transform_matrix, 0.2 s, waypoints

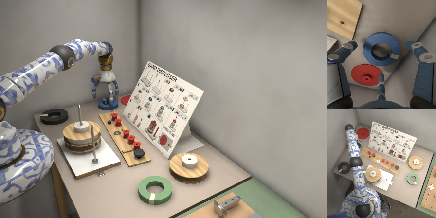R 590 378 58, -1 -1 -100, 12 99 -1, 120, tips 0 -68 147, 59 34 147, -59 34 147. Base. Camera 100 -883 676, 50 74 -46, 84 -54 4
matrix: -0.993 0.119 -0.007 0.590 0.119 0.993 -0.008 0.378 0.006 -0.008 -1.000 0.058; gripper: 0.120; thumb: 0.000 -0.068 0.147; index: 0.059 0.034 0.147; middle: -0.059 0.034 0.147
base: 0.000 0.000 0.000

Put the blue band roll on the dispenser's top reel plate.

matrix: -0.992 0.126 -0.006 0.591 0.126 0.992 -0.008 0.379 0.005 -0.009 -1.000 0.026; gripper: 0.113; thumb: 0.000 -0.064 0.146; index: 0.055 0.032 0.147; middle: -0.055 0.032 0.147
base: 0.001 -0.001 0.001
